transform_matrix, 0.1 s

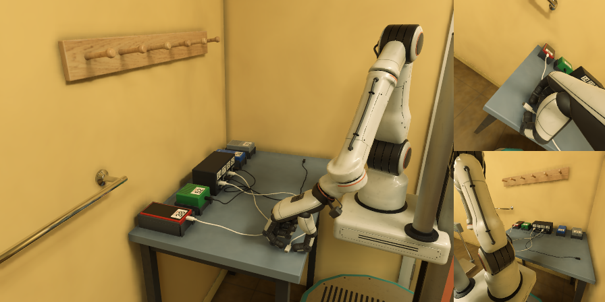R 281 359 -2, 1 -1 -100, 99 10 1, 10, tips 25 44 154, 25 89 156, 9 62 105, -14 57 94, -30 55 85. Base. Camera 70 1157 620, 42 -83 -36, -89 -45 -2
matrix: -0.101 0.995 0.008 0.281 0.995 0.101 -0.006 0.359 -0.007 0.007 -1.000 -0.002; gripper: 0.010; thumb: 0.025 0.044 0.154; index: 0.025 0.089 0.156; middle: 0.009 0.062 0.105; ring: -0.014 0.057 0.094; little: -0.030 0.055 0.085
base: 0.000 0.000 0.000

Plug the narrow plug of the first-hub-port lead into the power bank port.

matrix: -0.102 0.995 0.006 0.281 0.995 0.102 -0.008 0.358 -0.009 0.005 -1.000 -0.003; gripper: 0.003; thumb: 0.024 0.050 0.154; index: 0.025 0.085 0.156
